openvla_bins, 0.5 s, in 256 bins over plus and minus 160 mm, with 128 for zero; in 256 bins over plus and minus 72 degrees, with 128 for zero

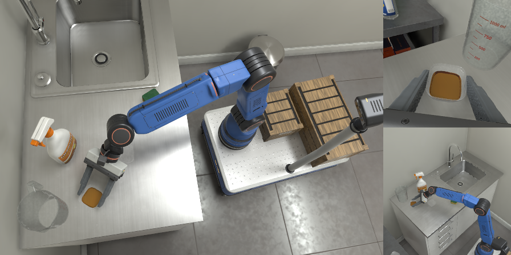R -348 241 1051, -44 85 29, -87 -48 9, 71. Camera 2037, 9 -34 -93

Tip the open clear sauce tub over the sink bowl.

130 107 100 128 128 128 135
